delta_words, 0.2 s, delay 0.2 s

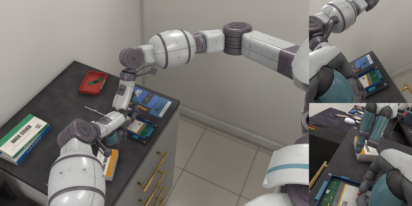R -88 982 812, 21 97 -15, -57 0 -82, 0, tips 24 43 133, 27 72 136, 9 56 79. L -112 935 701, 21 96 20, -43 28 -86, 0, tips 30 -55 100, 26 -60 154, 8 -54 93. Base. Camera 1911, 0 73 68, 100 0 0

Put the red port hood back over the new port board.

R right 26 down 3 near 14 tipnear 1 ccw 1t500505498i501495498m500499501 L right 0t500499500i500501500m501500500 B500500500
